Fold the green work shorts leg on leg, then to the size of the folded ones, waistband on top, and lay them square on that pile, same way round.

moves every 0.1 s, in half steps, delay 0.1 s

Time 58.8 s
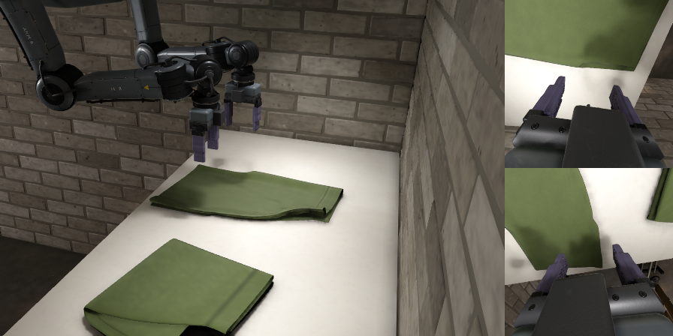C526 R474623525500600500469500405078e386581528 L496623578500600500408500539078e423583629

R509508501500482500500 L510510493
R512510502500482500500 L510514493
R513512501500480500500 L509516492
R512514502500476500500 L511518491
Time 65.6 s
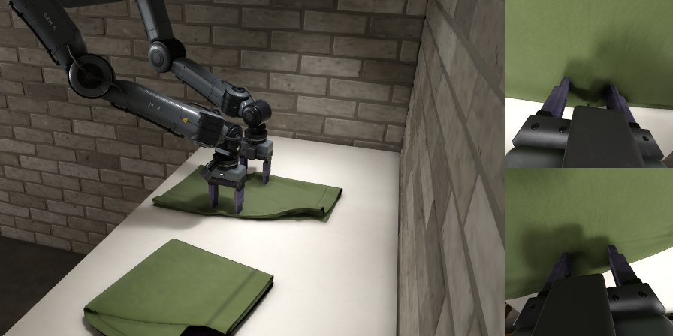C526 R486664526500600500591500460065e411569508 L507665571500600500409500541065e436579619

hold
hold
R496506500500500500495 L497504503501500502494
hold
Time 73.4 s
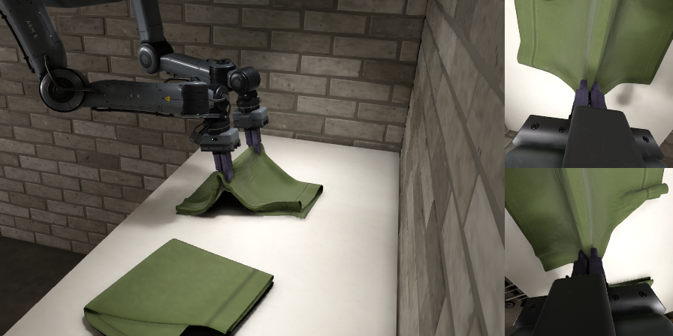C526 R487639525517598492590481460008e397576504 L507639571517598492410519540008e425582629

R510470493498500496500 L513470495499500494500
R512468493498500494500 L513468495499500494500
R513466490498500494500 L514466492498500494500
R514464487498502494500 L515466489498500494500
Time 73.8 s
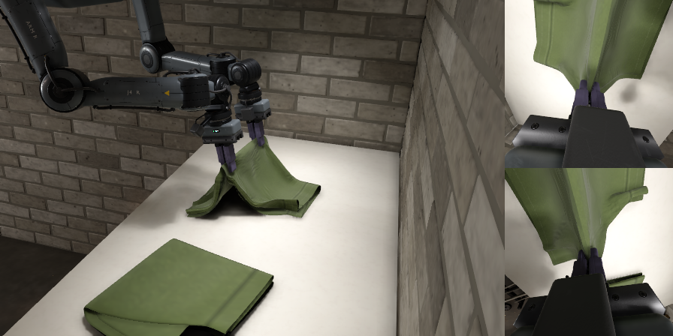C526 R489632524521597491589477461008e397576505 L510632569521597491411522540008e427582629

R517462488498500494500 L517464488498500494500
R517462488496500495500 L518464490498500494500
R518462486495500493500 L517462488498500494500
R520462485497500493500 L518460486497500493500
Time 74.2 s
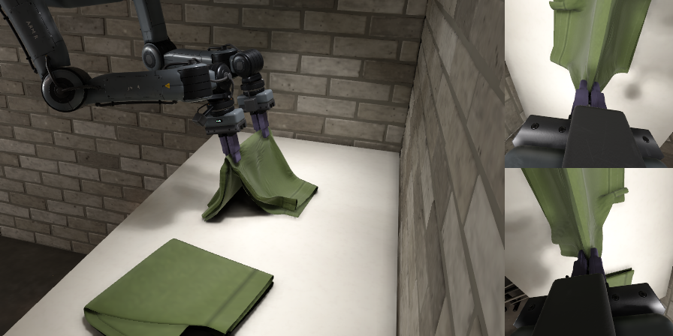C526 R492625522524596489588474461008e398576506 L513626567524597489412526539008e429582629

R519462483497500493500 L520462485497500493500
R522462484497500493500 L522462486497500493500
R523462482498500494500 L522462484498500494500
R523462482498500494500 L521464482498500494500
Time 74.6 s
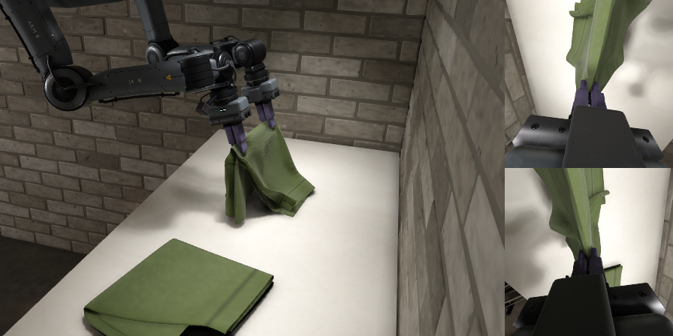C526 R497617519529595487587468461008e400575506 L517617564529595487413532539008e432581628

R523464482496500495500 L524464481498500494500
R522464480496500495500 L524466481499500494500
R524464479498500494500 L524466479499498494500
R526466478498500494500 L524466479498498494500
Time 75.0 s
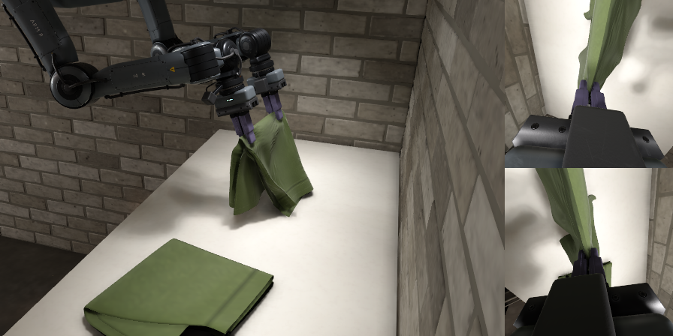C526 R502609515533593485585464462008e403573507 L522609560532594486415535538008e437580625

R525468476498500494500 L524466479498500494500
R525468476498500494500 L525468476498500494500
R525470476498498494500 L525470476498500494500
R524472475498498494500 L525472476498500494500
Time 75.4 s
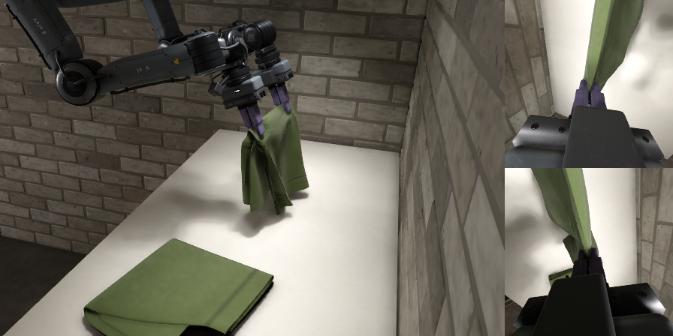C526 R508601509537592484584460463008e408570505 L528601554536592484416540537008e444577621

R524474475498500494500 L523472477498500494500
R523476477 L521476478498498494500
R523476477498500496500 L524476479498498494500
R521478478498500494500 L522478480498500496500
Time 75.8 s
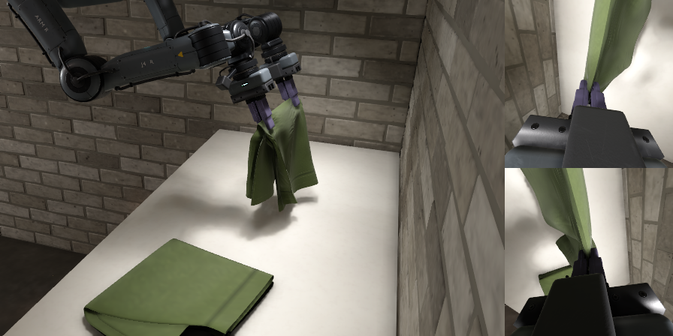C526 R512596505539590483583457464008e411568503 L532596550539590483417543536008e448575619

R518482477 L519480479498500496500
R517484480498500496500 L518482481498500496500
R519482483 L517484484498500496500
R513486486497500497500 L513486486498500496500
